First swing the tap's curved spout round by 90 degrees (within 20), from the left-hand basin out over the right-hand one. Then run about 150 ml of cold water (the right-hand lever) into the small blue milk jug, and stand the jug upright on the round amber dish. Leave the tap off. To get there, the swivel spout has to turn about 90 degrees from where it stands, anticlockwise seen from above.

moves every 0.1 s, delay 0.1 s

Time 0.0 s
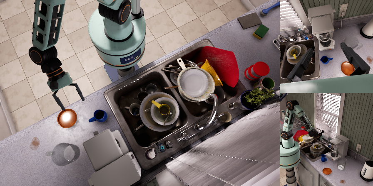C574 R423700294534562429412494453080e447597388

hold
R500497500
R500492500e500492500
R500483500e500483500
R500474500e500475500
R500467501e502471503
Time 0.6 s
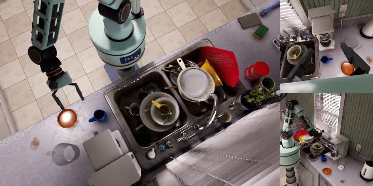C574 R423698293534562429412494453080e447595388

R500466501e502471503
R500469501e501471502
R500471500e500472500
R500472500e500472500
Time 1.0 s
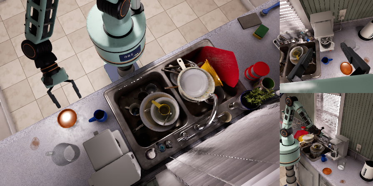C574 R423687294534562429412494453080e448586389

R500472500e500472500
R500472500e500472500
R500473500e499473499
R500478500e498474496
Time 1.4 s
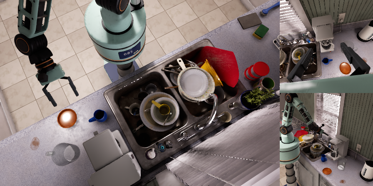C574 R423678294534562429412494453080e448577389

R500485500e497480496
hold
hold
hold
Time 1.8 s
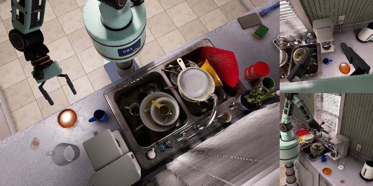C574 R423672293534562429412494453080e447570388

hold
hold
R501500499
R504500495501500500500
